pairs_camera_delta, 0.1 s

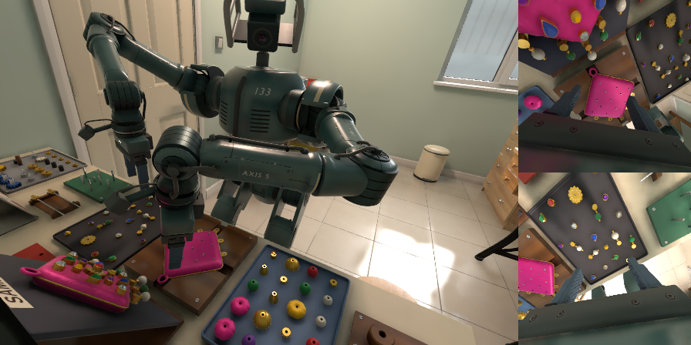R -313 16 647, -7 88 46, -67 -39 64, 81. L -164 131 477, -25 76 60, -30 -65 70, 82. Base. Camera 451, 7 -88 -46

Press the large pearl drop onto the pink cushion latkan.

R: position x=-7 y=+6 z=+6 rotation rx=-1.7 ry=+20.8 rz=+10.8 grip=-40 | L: position x=+0 y=-1 z=-1 rotation rx=+1.2 ry=-2.2 rz=-1.1 grip=-40 | base forward=+0 left=+0 turn_left=+0.0
